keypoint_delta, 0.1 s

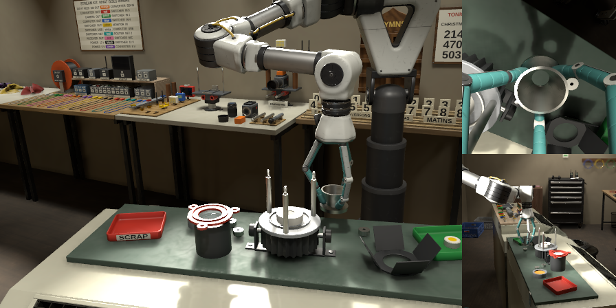R 211 424 898, 0 100 1, 97 0 -26, 31, tips 0 -20 199, 21 12 199, -19 11 199. Base. Camera 1364, -2 32 95, 100 5 0

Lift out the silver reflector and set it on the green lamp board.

R500554501514501496486500503t500511497i481491494m519492494 B500500500
